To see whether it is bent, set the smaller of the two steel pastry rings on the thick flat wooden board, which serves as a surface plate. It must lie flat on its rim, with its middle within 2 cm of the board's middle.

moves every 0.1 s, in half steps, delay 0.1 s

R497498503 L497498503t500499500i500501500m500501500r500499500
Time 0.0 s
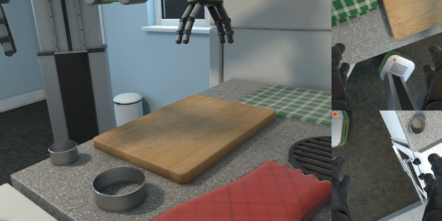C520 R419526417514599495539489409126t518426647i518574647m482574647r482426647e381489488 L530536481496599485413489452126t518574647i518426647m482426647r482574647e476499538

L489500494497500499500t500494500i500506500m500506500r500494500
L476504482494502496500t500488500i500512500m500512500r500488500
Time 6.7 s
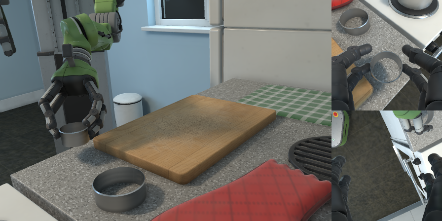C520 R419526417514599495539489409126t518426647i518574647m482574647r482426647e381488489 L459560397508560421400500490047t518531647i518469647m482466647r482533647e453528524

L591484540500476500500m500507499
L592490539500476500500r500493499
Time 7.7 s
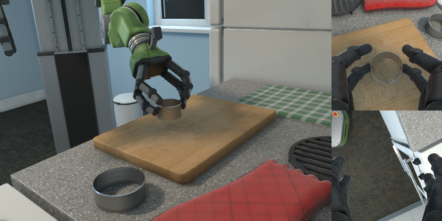C520 R419526417514599495539489409126t518426647i518574647m482574647r482426647e381488489 L506558416537561430412499453047t518531647i518469647m482467647r482533647e460530533

L537518518
L519516510500496500500r500490498
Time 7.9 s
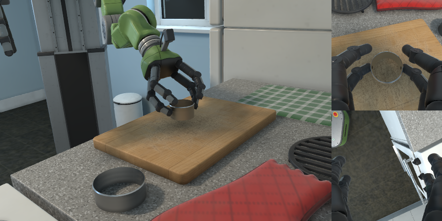C520 R419526417514599495539489409126t518426647i518574647m482574647r482426647e381489489 L512560418541560432414500448047t518531647i518469647m482467646r482533647e461531534

L509514507
Lm500510499
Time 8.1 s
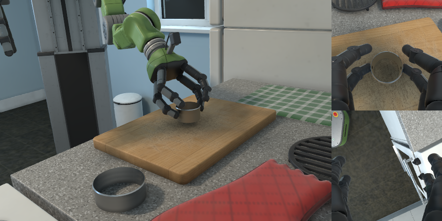C520 R419526417514599495539489409126t518426647i518574647m482574647r482426647e381488489 L515562419542561433415500447047t518531647i518469647m482467646r482533647e461531534

L499500503r500489498
hold
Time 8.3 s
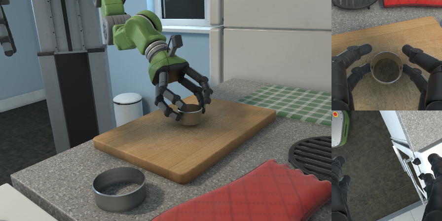C520 R419526417514599495539489409126t518426647i518574647m482574647r482426647e381488489 L515563420542561433415500447047t518531647i518469647m482467646r482533647e462531534

Lm500510498
hold
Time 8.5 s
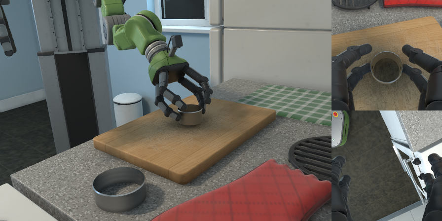C520 R419526417514599495539489409126t518426647i518574647m482574647r482426647e381488489 L515563420542561433415500447047t518531647i518469647m482467647r482533647e461531534

Lm500511498r500488498
hold
L496496501
hold
Lr500487498
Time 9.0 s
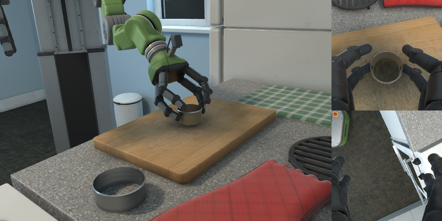C520 R419526417514599495539489409126t518426647i518574647m482574647r482426647e381488489 L515563419542561433415500447047t518531647i518469647m482467647r482533647e461531534

Lm500512498
hold
L497500503m500512497
L497506503r500487498
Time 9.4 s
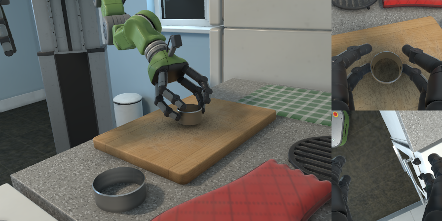C520 R419526417514599495539489409126t518426647i518574647m482574647r482426647e381488489 L515563419542561433415500447047t518531647i518469647m482467647r482533647e461531534

L499508503r500486498
L498508501
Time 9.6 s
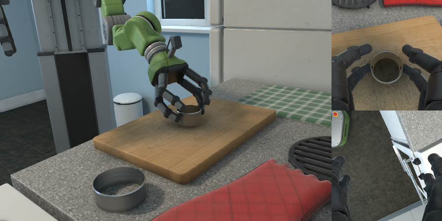C520 R419526417514599495539489409126t518426647i518574647m482574647r482426647e381488489 L515564420542561433415500447047t518531647i518469647m482468646r482533647e461531534

L498504501m500512498r500486497
Lm500513498r500486497
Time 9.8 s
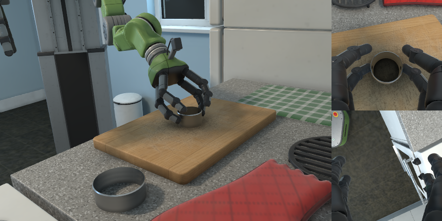C520 R419526417514599495539489409126t518426647i518574647m482574647r482426647e381488489 L515564419542560432415500447047t518531647i518469647m482467646r482532647e461531534

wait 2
Lt500506500i500494500m500508498r500492497
Lt500511500i500489500m500501499r500499498
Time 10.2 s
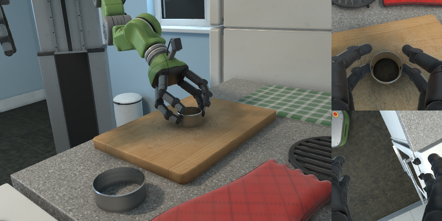C520 R419526417514599495539489409126t518426647i518574647m482574647r482426647e381488488 L515564419542560433415500447047t518532647i518469647m482467647r482532647e461531534

Lt500510500i500489500m500499499r500501498
Lm500497500r500503499
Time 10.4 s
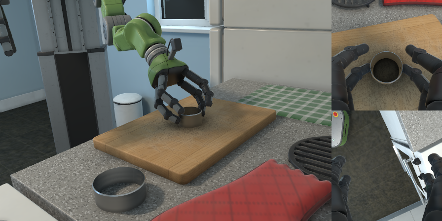C520 R419526417514599495539489409126t518426647i518574647m482574647r482426647e381488488 L515564419542561433415500447057t518537647i518464647m482467646r482533646e461531534

L499498503m500496500r500504500
Lt500501500m500494500r500506501
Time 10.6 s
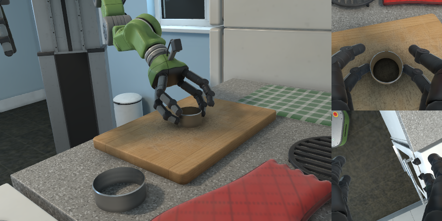C520 R419526417514599495539489409126t518426647i518574647m482574647r482426647e381488488 L515565419542561433415500447069t518542647i518458647m482465646r482535645e461532534

Lm500493500r500507501
Lr500506501
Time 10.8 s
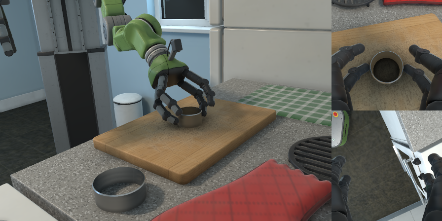C520 R419526417514599495539489409126t518426647i518574647m482574647r482426647e381488488 L515565419542561433415500447069t518542647i518457647m482462646r482537646e461532534

L496488506t500503500i500497500m500494501r500506501
L493474509r500504500
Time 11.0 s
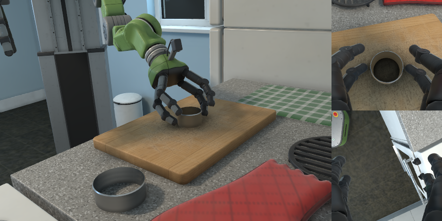C520 R419526417514599495539489409126t518426647i518574647m482574647r482426647e381488489 L515565420542561433415500447070t518543647i518457647m482458646r482542647e461532534

L486454518t500505500i500495500m500495500r500505500
L479434529
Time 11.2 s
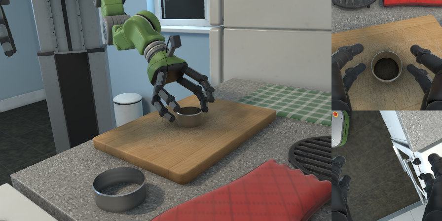C520 R419527417514599495539489409126t518426647i518574647m482574647r482426647e381488489 L514562420542560433415500447075t518545647i518455647m482455647r482545647e461531535

L472424543t500505500i500495500m500495500r500505500
L467418554r500504500
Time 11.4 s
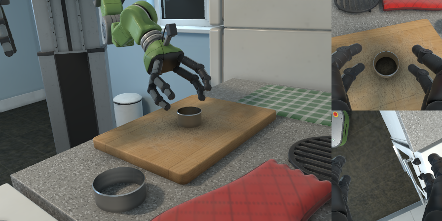C520 R419527417514599495539489409126t518426647i518574647m482574647r482426647e381488489 L513557423542560432415500447079t518548647i518453647m482453647r482547647e460531537

L467428554t500504500i500495500m500495500r500505500
L471444546t500503500r500504500
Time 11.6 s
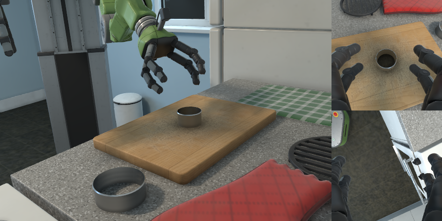C520 R419526417514599495539489409126t518426647i518574647m482574647r482426647e381488488 L509547429542560432415500447085t518551647i518450647m482450647r482550647e458530541

L479466529
L491484514
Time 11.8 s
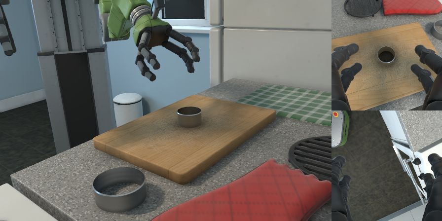C520 R419526418514599495539489409126t518426647i518574647m482574647r482426647e381488488 L506542434542560432415500447089t518553647i518448647m482448647r482552647e457530545

hold
hold
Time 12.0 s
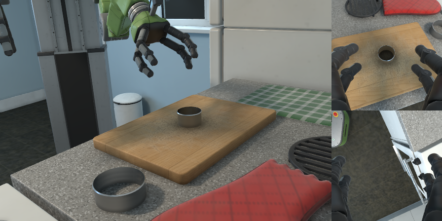C520 R419526418514599495539489409126t518426647i518574647m482574647r482426647e381488488 L506541434542560432415500447090t518553647i518447647m482447647r482553647e456529546

hold
hold
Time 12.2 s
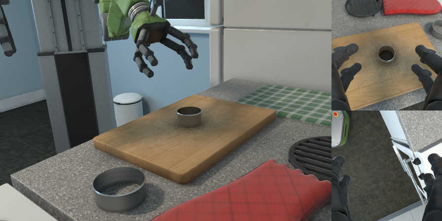C520 R419527417514599495539489409126t518426647i518574647m482574647r482426647e381488488 L506541434542561433415500447090t518553647i518447647m482447647r482553647e456529546

hold
hold
hold
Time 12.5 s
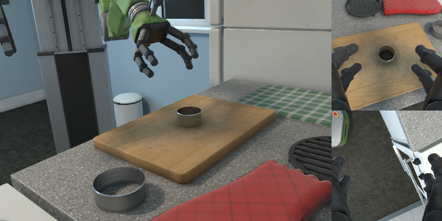C520 R419526417514599495539489409126t518426647i518574647m482574647r482426647e381488488 L506541434542561433415500447090t518553647i518447647m482447647r482553647e456529546

hold
hold
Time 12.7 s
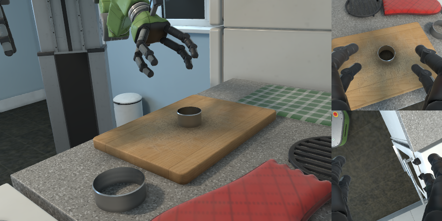C520 R419526418514599495539489409126t518426647i518574647m482574647r482426647e381488488 L506541434542561433415500447090t518553647i518447647m482447647r482553647e456529546

hold
hold
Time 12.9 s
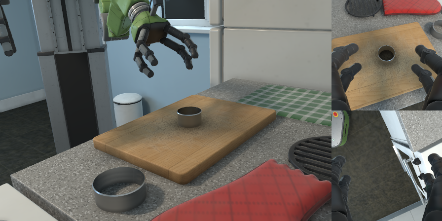C520 R419526417514599495539489409126t518426647i518574647m482574647r482426647e381488488 L506541434542561433415500447090t518553647i518447647m482447647r482553647e456529546

hold
hold
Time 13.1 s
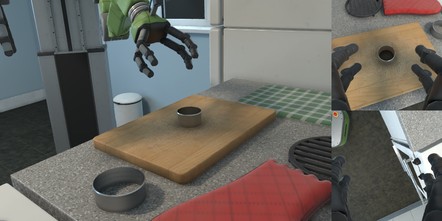C520 R419526417514599495539489409126t518426647i518574647m482574647r482426647e381488488 L506541434542561433415500447090t518553647i518447647m482447647r482553647e456529546

hold
hold
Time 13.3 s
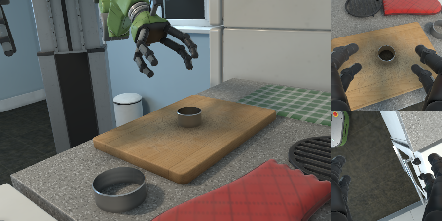C520 R419526417514599495539489409126t518426647i518574647m482574647r482426647e381488488 L506541434542561433415500447090t518553647i518447647m482447647r482553647e456529546

done
